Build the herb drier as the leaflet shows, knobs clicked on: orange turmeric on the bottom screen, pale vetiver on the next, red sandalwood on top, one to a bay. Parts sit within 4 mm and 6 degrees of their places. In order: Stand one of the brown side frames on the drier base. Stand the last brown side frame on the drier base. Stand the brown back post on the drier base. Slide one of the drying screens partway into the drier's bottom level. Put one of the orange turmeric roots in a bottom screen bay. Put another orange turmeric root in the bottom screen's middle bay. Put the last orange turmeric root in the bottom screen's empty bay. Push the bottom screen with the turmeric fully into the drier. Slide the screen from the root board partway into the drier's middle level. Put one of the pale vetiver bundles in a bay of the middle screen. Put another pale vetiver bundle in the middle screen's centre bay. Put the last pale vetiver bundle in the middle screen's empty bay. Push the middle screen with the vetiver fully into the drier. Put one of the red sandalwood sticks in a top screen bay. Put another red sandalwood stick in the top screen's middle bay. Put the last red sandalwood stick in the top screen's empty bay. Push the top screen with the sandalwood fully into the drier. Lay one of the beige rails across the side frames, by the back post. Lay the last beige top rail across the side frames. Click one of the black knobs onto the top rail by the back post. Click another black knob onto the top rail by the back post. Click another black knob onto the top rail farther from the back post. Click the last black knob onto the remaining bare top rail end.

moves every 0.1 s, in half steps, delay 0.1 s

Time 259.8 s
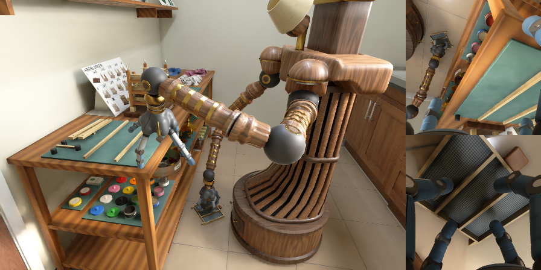C526 R515811586501600500545500411087t500447679i553500679m500553679r446500679e543662650 L463608445494597525446518418180t500600679i646500657m500401679r354500658e559574391

R501540498
R502528499499500502500
hold
R501502502
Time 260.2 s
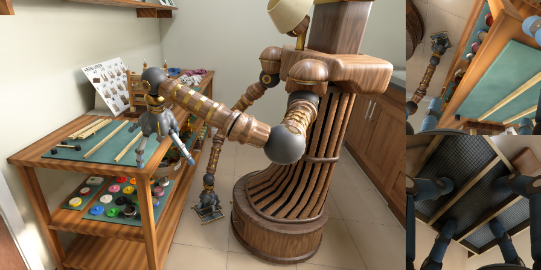C526 R515818585500600500545500411087t500447679i553500679m500553679r447500678e546666643 L463608445494597525446518418180t500600679i646500657m500401679r354500658e559574391

hold
R500500500
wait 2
R499502498
hold
R499504498i500500501r500501501
